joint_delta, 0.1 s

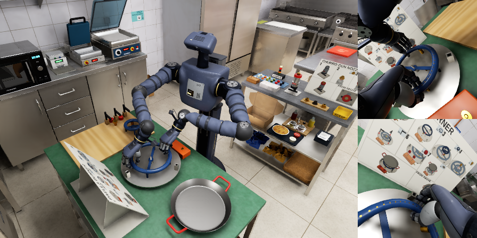R joints 85 1 -91 57 -130 77 -101, 693 16 934, 0 0 -100, 96 -30 0, 19, tips 15 28 125, 21 63 125, 4 62 126, -13 61 122, -28 66 110. L joints 82 41 -90 122 47 -74 70, 494 76 936, 1 0 -100, -96 29 -1, 20, tips 15 -29 124, 22 -64 126, 4 -64 126, -13 -70 121, -27 -68 109. Torso joints 676. Base. Camera 1199 688 1819, -65 -49 -59, -61 79 2

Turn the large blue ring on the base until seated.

R500500500500500500500498t500499500i500495500m500500499r500494500l500494500 L500500500501500499501497t500500499i499504499m500502499r500499500l500506500 B500500500
